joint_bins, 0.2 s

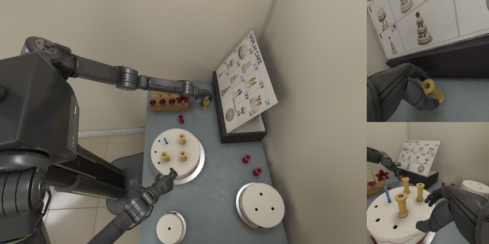R joints -26 43 -13 123 43 -30 30, 350 -157 172, 4 60 -80, 99 7 10, 44, tips 13 10 105, 20 67 105, 5 67 106, -8 33 55, -18 33 50. L joints 37 11 -32 39 6 -36 56, 650 219 58, 10 -20 -98, -89 -45 0, 44, tips 13 -11 104, 20 -67 106, 5 -67 105, -8 -34 56, -18 -33 50. Torso joints 855. Base. Camera 446 -340 953, 4 46 -89, 97 -23 -7

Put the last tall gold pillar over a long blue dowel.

128 128 128 128 128 128 128 142 128 128 128 128 128 128 128 128 128 128 128 128 128 128 128 128 128 128 128 128 128 128 117 128 125 128 128 131 128 128 131 128 128 128 128 128 128 128 128 128 128 128
